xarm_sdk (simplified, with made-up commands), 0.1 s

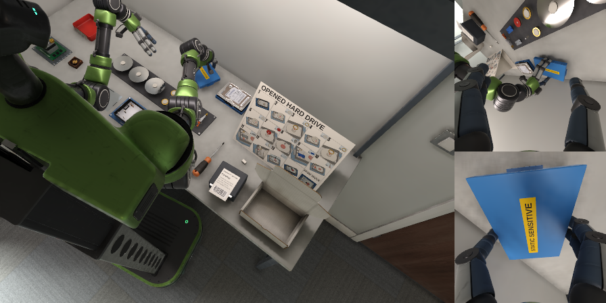R 735 52 887, 11 17 -98, -83 56 0, 105, tips 0 -60 146, 12 62 147, -12 62 148. L 612 222 1075, -3 -69 -72, 72 49 -50, 126, tips 0 76 145, 12 -74 147, -12 -74 147. Base. Camera -94 -437 2034, 39 15 -91, 45 -89 5
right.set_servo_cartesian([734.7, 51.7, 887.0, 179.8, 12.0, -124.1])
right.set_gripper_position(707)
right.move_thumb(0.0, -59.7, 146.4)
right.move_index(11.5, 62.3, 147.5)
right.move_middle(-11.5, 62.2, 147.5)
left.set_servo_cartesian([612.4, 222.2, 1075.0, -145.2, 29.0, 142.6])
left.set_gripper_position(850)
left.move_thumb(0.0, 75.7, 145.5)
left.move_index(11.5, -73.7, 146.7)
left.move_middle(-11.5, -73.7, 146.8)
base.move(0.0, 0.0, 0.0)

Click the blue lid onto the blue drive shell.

right.set_servo_cartesian([725.2, 42.3, 919.5, 179.4, 10.8, -121.2])
right.set_gripper_position(608)
right.move_thumb(0.0, -25.0, 145.8)
right.move_index(11.5, 32.2, 148.5)
right.move_middle(-11.5, 32.2, 148.5)
left.set_servo_cartesian([612.2, 222.1, 1075.2, -145.2, 29.0, 142.6])
left.move_index(11.5, -73.7, 146.8)
left.move_middle(-11.5, -73.6, 146.8)
base.move(-0.2, -0.1, 0.0)
